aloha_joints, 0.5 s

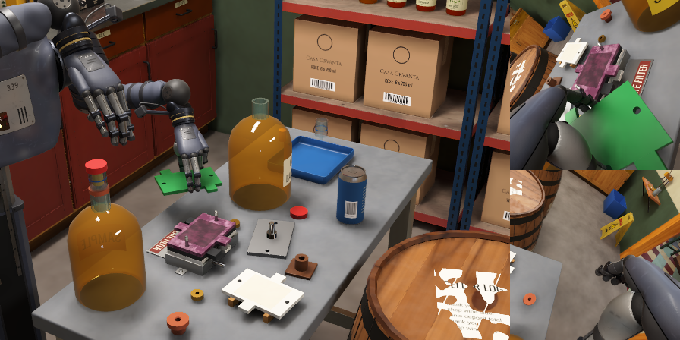R joints 116 13 -80 96 -100 98 -99, 493 34 459, 0 0 -100, 100 0 0, 96, tips 15 -12 123, 21 106 124, 4 106 125, -13 107 122, -28 104 102. L joints -50 21 54 138 72 -74 -37, 230 400 108, 3 2 -100, -93 37 -2, 92, tips 15 7 124, 24 -100 125, 7 -100 125, -10 -43 56, -22 -41 51. Torso joints 817. Camera 1517 -562 987, -65 60 -47, 68 73 0
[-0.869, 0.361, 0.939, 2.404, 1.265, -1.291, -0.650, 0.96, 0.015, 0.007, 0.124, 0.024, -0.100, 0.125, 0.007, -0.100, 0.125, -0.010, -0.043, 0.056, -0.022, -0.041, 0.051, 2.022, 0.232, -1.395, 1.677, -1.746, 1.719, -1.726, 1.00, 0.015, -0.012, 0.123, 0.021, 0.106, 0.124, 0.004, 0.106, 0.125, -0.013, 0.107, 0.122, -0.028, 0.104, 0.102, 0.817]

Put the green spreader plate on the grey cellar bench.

[-0.850, 0.321, 0.756, 2.182, 1.265, -1.203, -1.033, 0.80, 0.015, -0.007, 0.127, 0.023, -0.094, 0.127, 0.007, -0.094, 0.126, -0.010, -0.043, 0.056, -0.021, -0.041, 0.051, 2.021, 0.235, -1.395, 1.682, -1.747, 1.718, -1.724, 1.00, 0.015, -0.012, 0.123, 0.021, 0.106, 0.124, 0.004, 0.106, 0.125, -0.013, 0.107, 0.122, -0.028, 0.104, 0.102, 0.818]
